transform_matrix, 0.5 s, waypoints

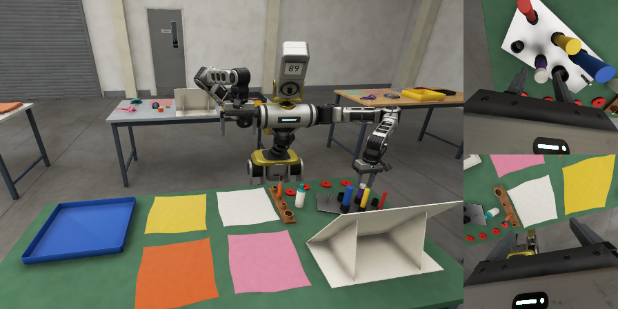R 389 -299 379, 0 0 -100, 0 -100 0, 110. L 408 278 112, 0 0 -100, 3 -100 0, 50. Base. Camera 1303 -429 738, -89 10 -44, 11 99 1
right matrix: 1.000 0.000 0.000 0.389 0.000 -1.000 0.000 -0.299 0.000 0.000 -1.000 0.379; gripper: 0.110
left matrix: 1.000 0.027 0.002 0.408 0.027 -1.000 -0.002 0.278 0.002 0.002 -1.000 0.112; gripper: 0.050
base: 0.000 0.000 0.000

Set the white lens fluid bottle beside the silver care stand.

left matrix: 1.000 0.025 -0.006 0.404 0.025 -1.000 -0.003 0.233 -0.006 0.002 -1.000 0.181; gripper: 0.054
